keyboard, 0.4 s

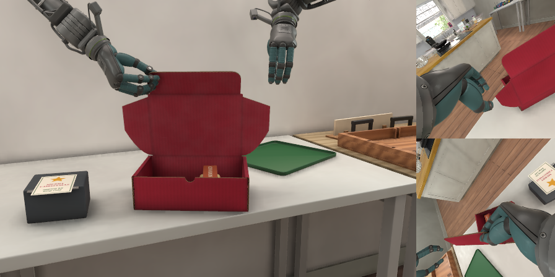R -129 55 891, 94 25 22, -3 73 -68, 0, tips 15 37 125, 20 49 125, 4 52 124, -13 54 123. L 162 60 941, -10 99 -1, 10 2 100, 30, tips 15 -25 124, 21 -69 126, 4 -69 125, -12 -70 122. Base. Camera 1145, 0 22 97, 100 1 0

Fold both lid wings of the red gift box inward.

R> a1 f20 s20 i20 l1 L> x1
